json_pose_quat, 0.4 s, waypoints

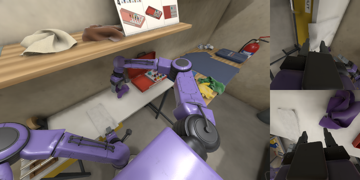R 560 -223 119, 3 25 -97, 29 -93 -23, 58. L 350 -38 28, 78 -4 -62, 62 -6 78, 38. Base. Head -38 48. Camera 112 -49 617, 53 -41 -74, -62 -79 0
{"right": {"position": [0.560, -0.223, 0.119], "rotation": [0.124, -0.982, -0.141, -0.034], "gripper": 0.058}, "left": {"position": [0.350, -0.038, 0.028], "rotation": [0.313, 0.661, 0.612, 0.302], "gripper": 0.038}, "base": [0.000, 0.000, 0.000], "head": [-0.665, 0.838]}

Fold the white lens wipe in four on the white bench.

{"right": {"position": [0.558, -0.233, 0.120], "rotation": [0.126, -0.983, -0.127, -0.035]}, "left": {"position": [0.348, -0.034, 0.024], "rotation": [0.328, 0.624, 0.626, 0.333], "gripper": 0.035}}
